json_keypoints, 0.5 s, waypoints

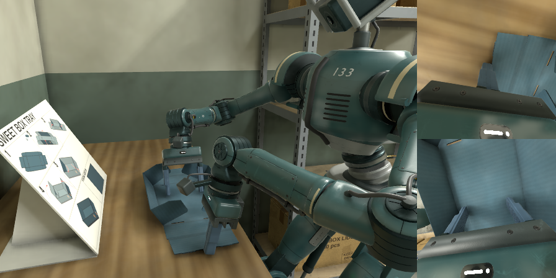R 454 -138 16, 2 38 -92, 100 -4 0, 85. L 460 138 15, 23 4 -97, -7 -100 -5, 0. Base. Camera 618 656 410, -27 -92 -29, -96 28 0
{"right": {"points": [452.2, -184.3, 127.3, 401.5, -136.5, 16.3, 506.7, -140.1, 16.6]}, "left": {"points": [433.1, 133.8, 132.2, 459.7, 128.4, 14.9, 461.0, 148.4, 16.0]}, "base": [0.0, 0.0, 0.000]}

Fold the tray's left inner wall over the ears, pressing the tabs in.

{"right": {"points": [450.6, -183.8, 114.7, 400.5, -137.0, 3.1, 505.6, -140.5, 4.0]}, "left": {"points": [415.6, 133.3, 145.3, 459.4, 114.5, 34.7, 459.8, 134.5, 33.3]}, "base": [-0.2, 0.1, 0.000]}
